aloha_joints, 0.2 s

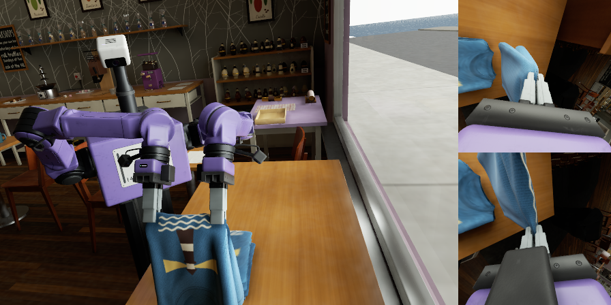R joints 135 10 59 77 -42 -104 37, 594 -92 1088, 41 -34 -84, 65 -54 54, 9. L joints 105 13 98 52 -59 -90 -63, 694 25 1088, 41 -34 -84, 65 -54 54, 7. Torso joints 666. Base. Camera 1216 -183 1444, -84 41 -35, 47 88 -11
[1.829, 0.227, 1.715, 0.908, -1.037, -1.569, -1.092, 0.07, 2.355, 0.175, 1.029, 1.347, -0.737, -1.817, 0.650, 0.09, 0.666, 0.000, 0.000, 0.000]

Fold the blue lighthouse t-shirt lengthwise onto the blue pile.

[1.806, 0.323, 1.699, 1.064, -1.067, -1.513, -1.056, 0.06, 2.364, 0.167, 1.016, 1.410, -0.759, -1.782, 0.697, 0.06, 0.666, 0.000, 0.000, 0.000]
